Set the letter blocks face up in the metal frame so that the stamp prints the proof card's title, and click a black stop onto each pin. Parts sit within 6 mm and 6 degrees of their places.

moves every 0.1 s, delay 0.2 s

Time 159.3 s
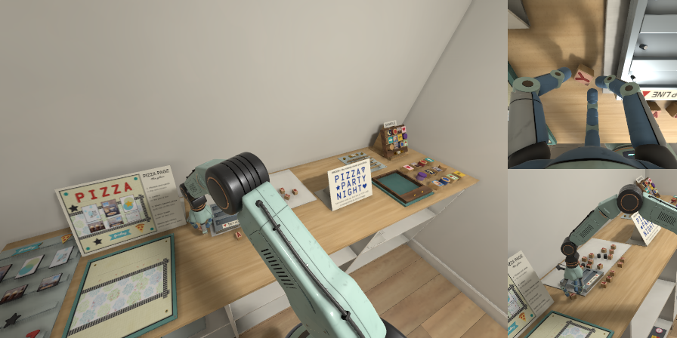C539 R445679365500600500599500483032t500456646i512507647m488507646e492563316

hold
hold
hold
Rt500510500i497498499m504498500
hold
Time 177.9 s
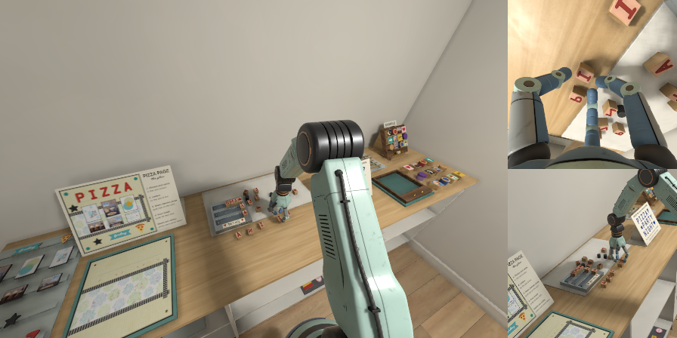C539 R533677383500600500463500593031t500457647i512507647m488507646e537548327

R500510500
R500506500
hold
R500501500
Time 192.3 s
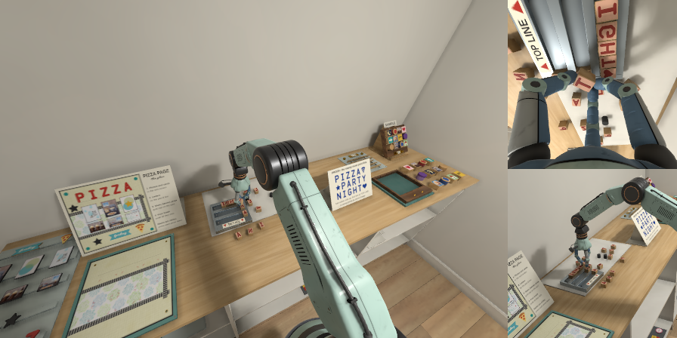C539 R484667399500600499512501599019t500466646i508506646m492506646e514562330

R491501496500472501500
R494500498500481501500
R497500499500490500500
hold
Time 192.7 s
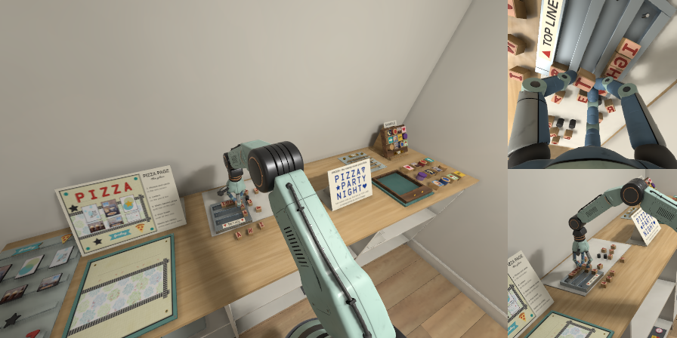C539 R480668397500600499470501596019t500466646i508506646m492506646e513562329

hold
hold
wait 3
R500501500
R500504499
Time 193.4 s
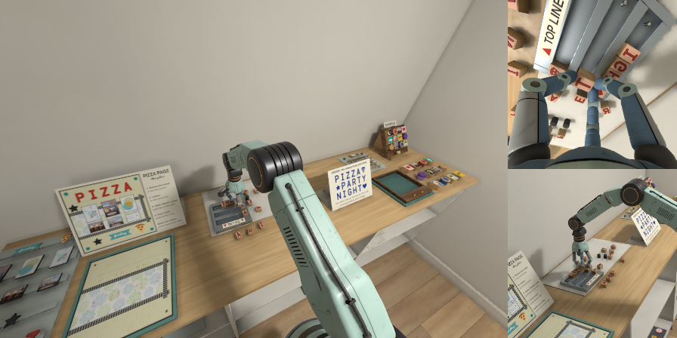C539 R480668397500600499465501594019t500466646i508506646m492506646e512562329

R500506499
R500506500
R500505500
R500505500
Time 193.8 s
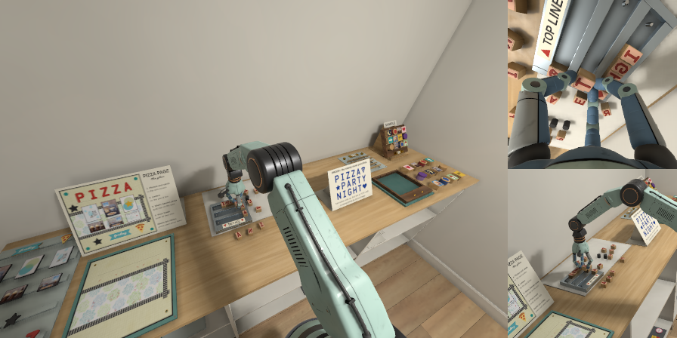C539 R480670397500600499465501594019t500466646i508506646m492506646e512563329

R500506500
R500506500
R500505500
R500505500
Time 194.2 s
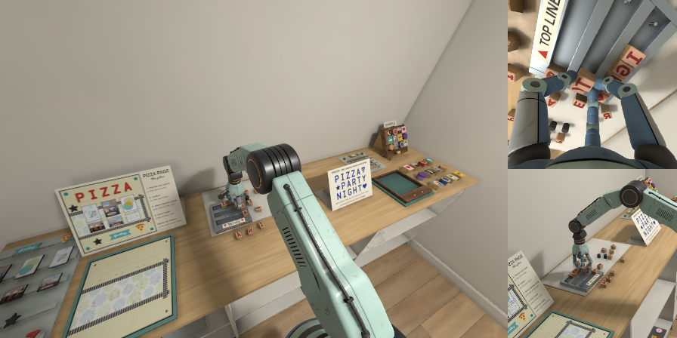C539 R480672397500600499465501594019t500466646i508506646m492506646e512565330

R500505500
R500505500
R501504500
R501504500
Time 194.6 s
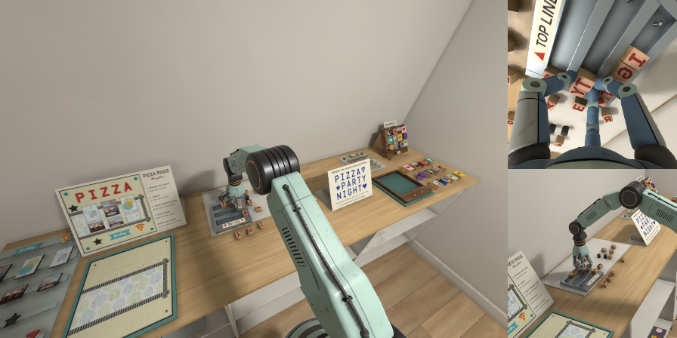C539 R480674397500600499465501594019t500466646i508506646m492506646e511566330

R502504501
hold
R501501500
hold
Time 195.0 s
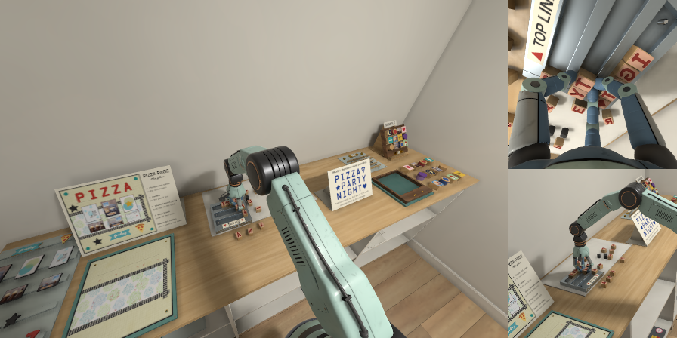C539 R480676397500600499465501594019t500466646i508506646m492506646e511567331

hold
hold
Rt500488500i506503500m494503500
Rt500481499i509505499m491505499
Rt500477498
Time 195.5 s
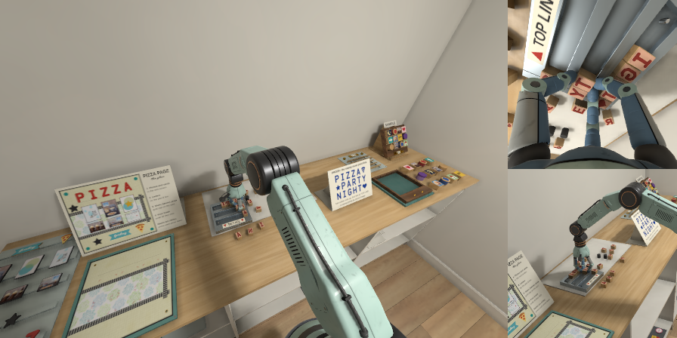C539 R481676397500600499465501594022t500464646i508506645m492506646e511567331

Rt500496500i503502500m493504500
Rt500508501i499501502m497503502
Rt500512502i494498502m503501503
Rt500507500i490497500m510498500
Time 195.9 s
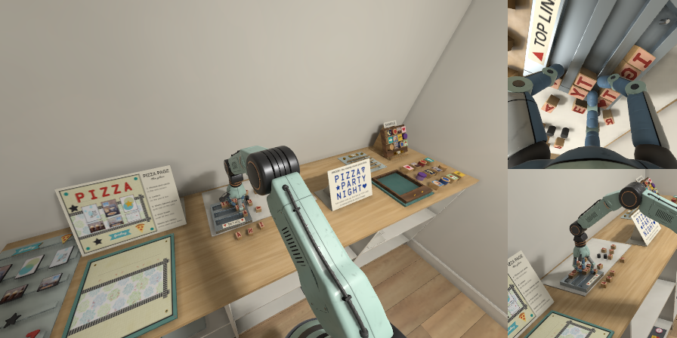C539 R481676397500600499465501594040t500451646i515509645m484509645e511566331

Ri490497500m511499500
Rt500502500i498499500m511499500
Ri503500500m507499500
Rt500500501i504500499m499500499
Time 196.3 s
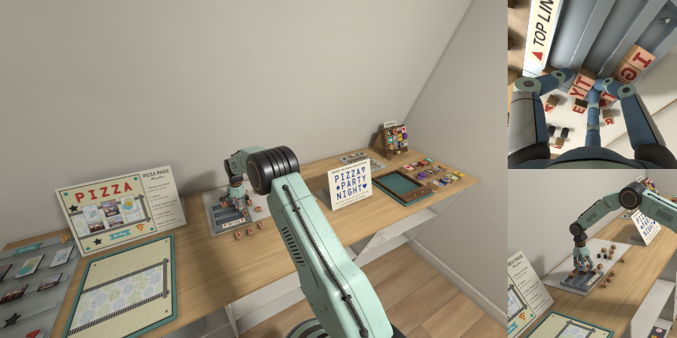C539 R481676397500600499465501594025t500458646i507507647m493507647e511567331

Rt500499500i503500499m495500499
Rm493500500
R500498500t500499500
R500493500
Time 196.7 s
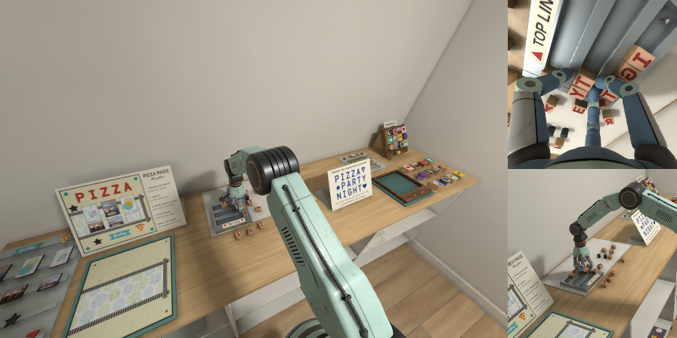C539 R481676397500600499465501594028t500458647i511507646m491507646e511567331

R501488503500501500500
R504488512501508500500
R509490525501516501500i500500501
R514494539502525503500
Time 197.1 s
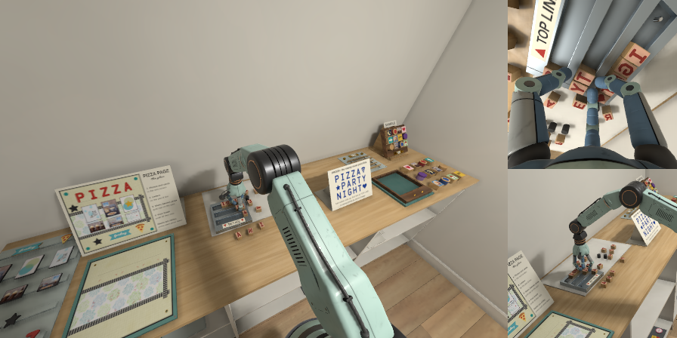C539 R481672399500600500470500595030t500457647i512507646m489507647e512566331

R517498548503531504500
R518501549503532504500
R516504545502530504500
R512507533502521503500
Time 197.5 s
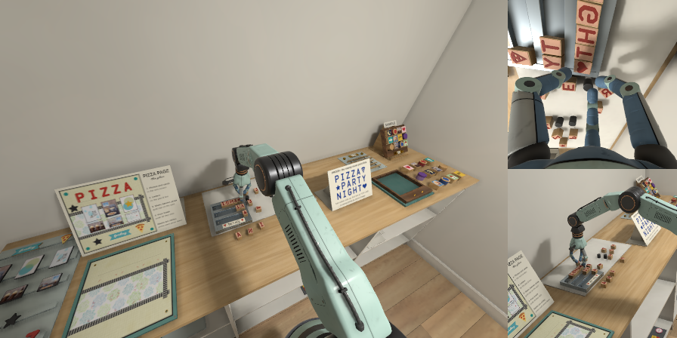C539 R488670418496600504512497599031t500457647i512507647m489507647e517578338

R508507520502513502500
R503504510501507501500
hold
hold
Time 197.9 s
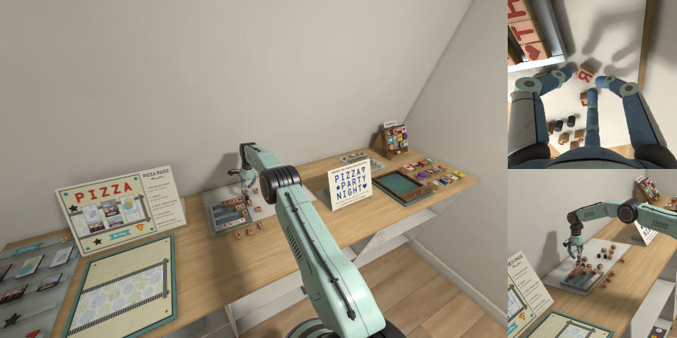C539 R492672428494600506535496594031t500457647i512507647m489507647e520591343

hold
hold
R501504501
R502508501
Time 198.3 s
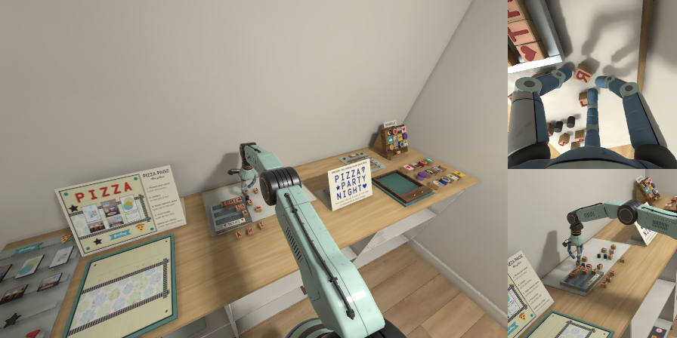C539 R492672428494600506535496594031t500457647i512507647m489507647e520591343

R502512500
R501513500
R500511500
R500507500
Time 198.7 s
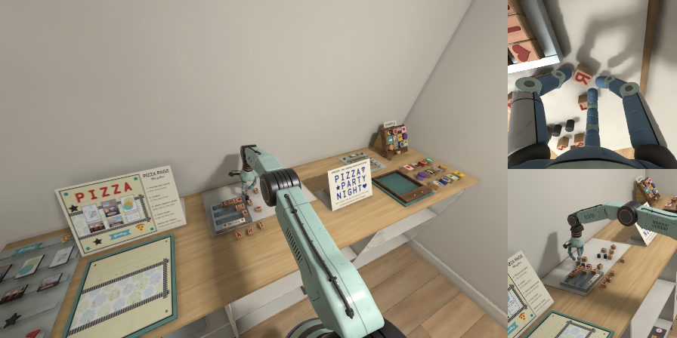C539 R492677428494600506535496594031t500457647i512507647m489507647e520593343

hold
R500501500
hold
hold
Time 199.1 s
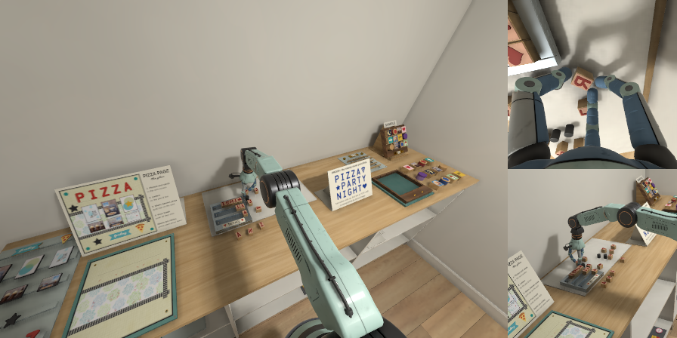C539 R492679428494600507535496594031t500457647i512507647m489507647e520594343

Rt500509500i497498500m503498500
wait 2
Rt500504500
Rt500505499i497498498m502498499
Rt500506499i496497498m503497499
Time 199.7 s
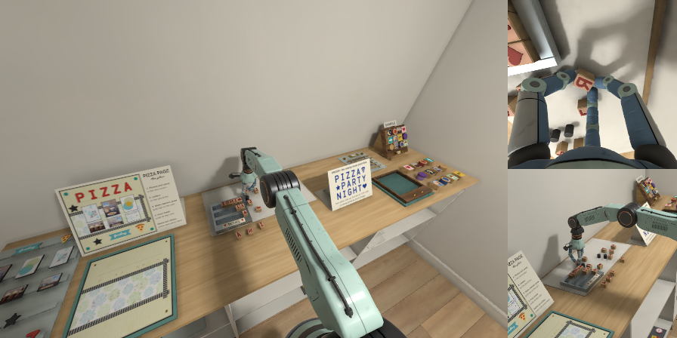C539 R492679428494600507535496594023t500464647i510506647m491506647e520595343

Rt500507498i496496497m503496498
Rt500508497i497495497m503495498
Ri498494498m502494498
Rt500509496i500494498m501493497
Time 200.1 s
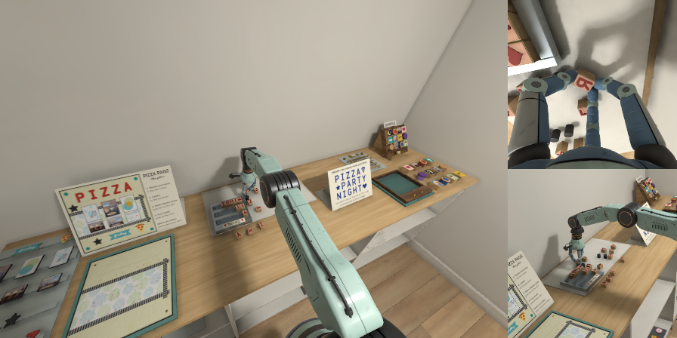C539 R492679428494600507535496594020t500466647i507506646m492506647e520595343

hold
hold
R500494500
R500487500
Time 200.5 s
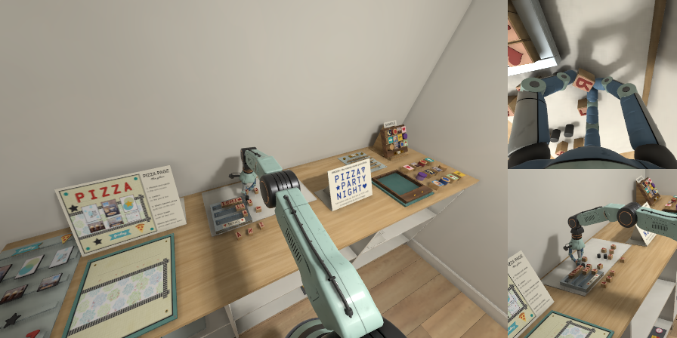C539 R492679428494600507535496594019t500465646i508505646m492505646e520595343

R500480500
R499478499500499500500
R496481492500495500500
R492486483500490500500
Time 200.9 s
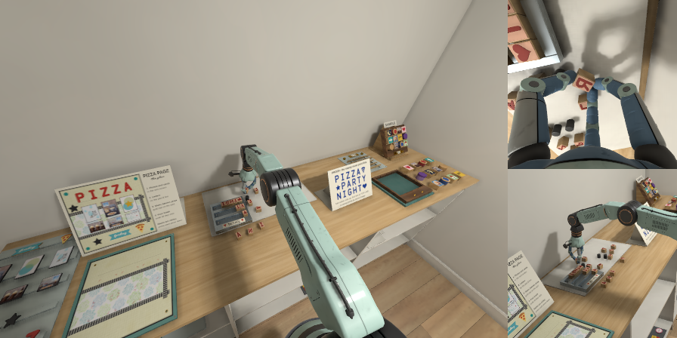C539 R492673428494600507534496594019t500465646i508505646m492505646e520590342

R486491473500484500500
R482495464500478499500
R479497458499475499500
R478499456499473500500
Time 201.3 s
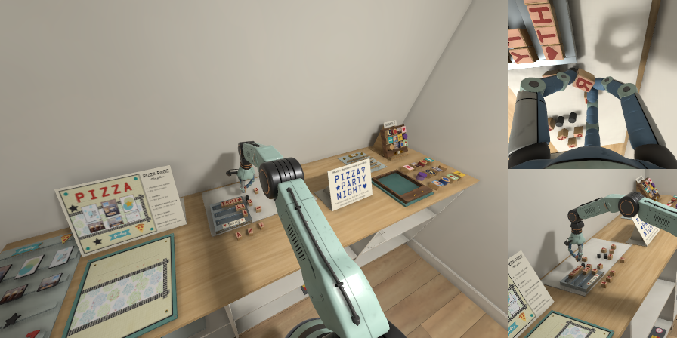C539 R488668419493600506516495599019t500465646i508505646m492505646e518574337

R479500459500475500500
R482501464500478500500
R487501473499484500500
R491502483499490500500
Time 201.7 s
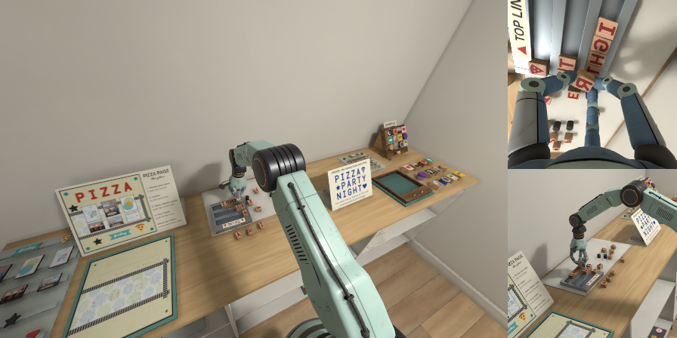C539 R478667401492600503479495598019t500465646i508505646m492505646e514562329

R495501492499495500500
hold
hold
R500500500500500501500
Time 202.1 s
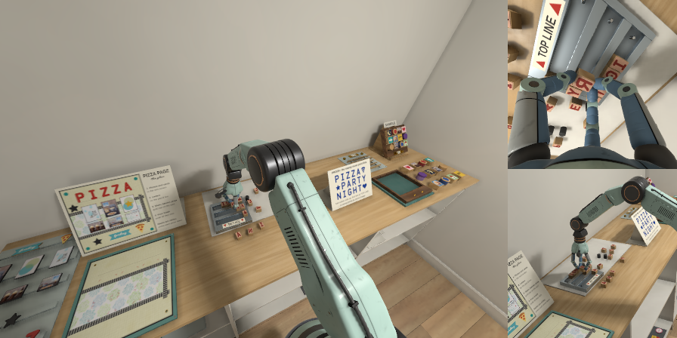C539 R475668395491600501466496594019t500465646i508505646m492505646e512560327

hold
hold
hold
R500501500
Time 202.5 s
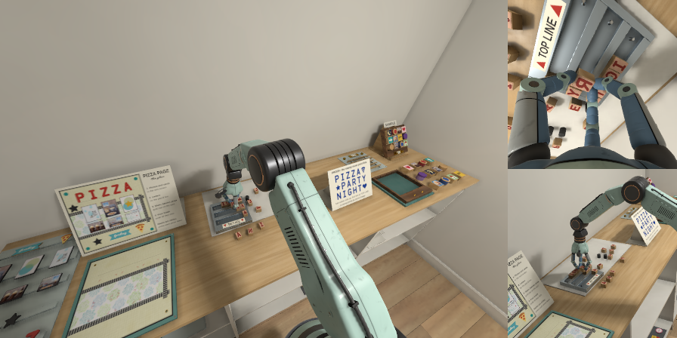C539 R475668395491600501466496594019t500465646i508505646m492505646e513560327

R499504500500499499500
R499505500
R499505500
R500506500
R500506500
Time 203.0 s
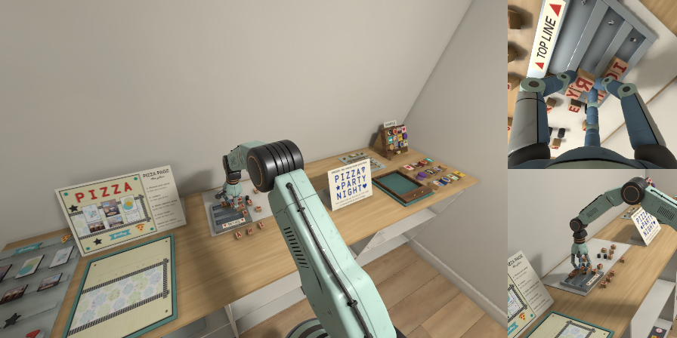C539 R475669395491600501465496594019t500465646i508505646m492505646e512561328

R500506500
R500505500
R500505500
R500505500
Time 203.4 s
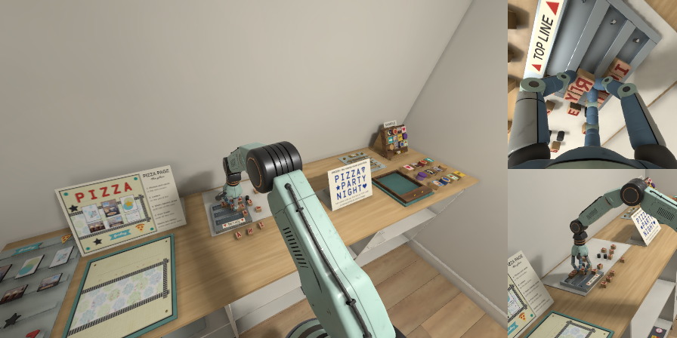C539 R475672395491600501465496594019t500465646i508505646m492505646e512562328

R500505500
R500505500
R501504500
R501503501
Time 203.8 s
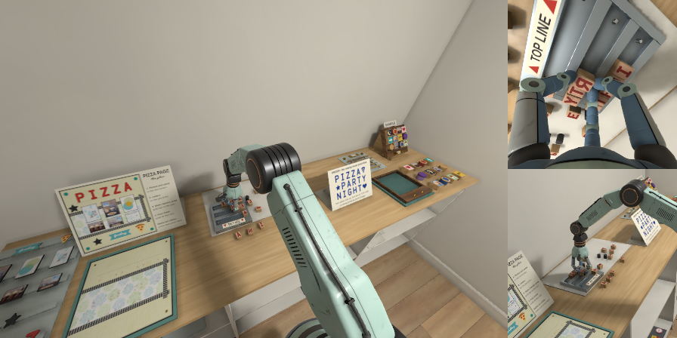C539 R475674395491600501465496594019t500465646i508505646m492505646e511564329

R502503501
hold
R501501500
hold
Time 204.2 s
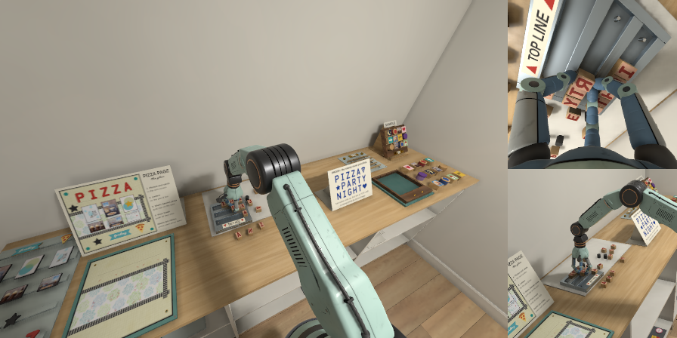C539 R475675395491600501465496594019t500465646i508505646m492505646e511564329

hold
Rt500496500i503502500m497502500
Rt500487500i506503500m494504500
Rt500482499i508505500m491505500
Rt500489499i504503500m495503500
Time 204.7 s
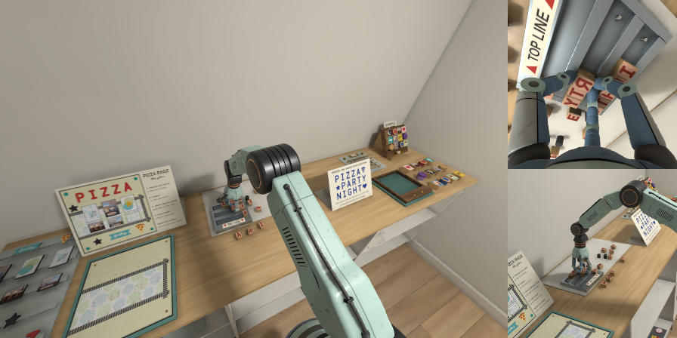C539 R475675395491600501465496594023t500463646i509506645m491506646e511564330

Rt500501500i499500500m498502501
Rt500508501i497498500m501501502
Rm504500502
Rt500504500m507499501
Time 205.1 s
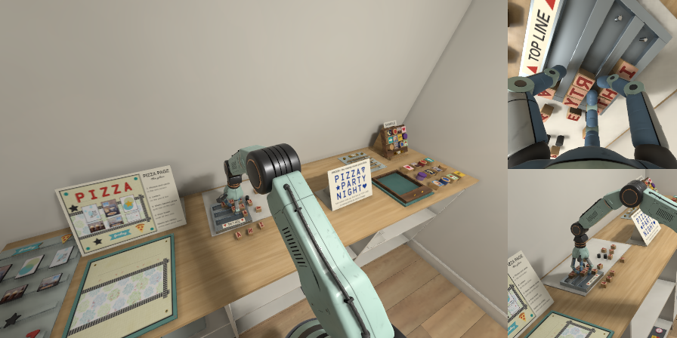C539 R475675395491600501465496594037t500452645i513508645m486507645e511564330

Rm507499501
Rm506499499
Rm501499498
Rm497500498
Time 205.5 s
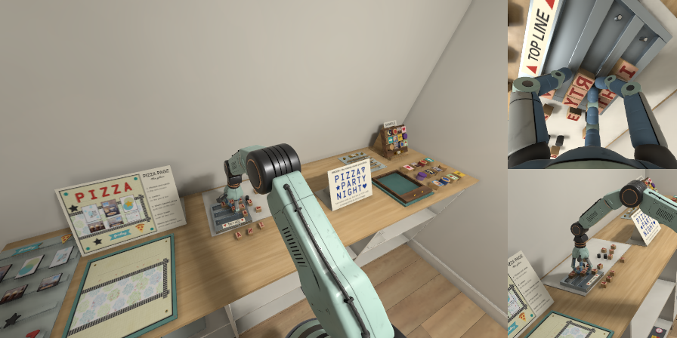C539 R475675395491600501465496594028t500458646i511507645m492507647e511564330

Rm495501500
R500498500
R500492500i500500501
R501487500500498500500t500499501m498500501
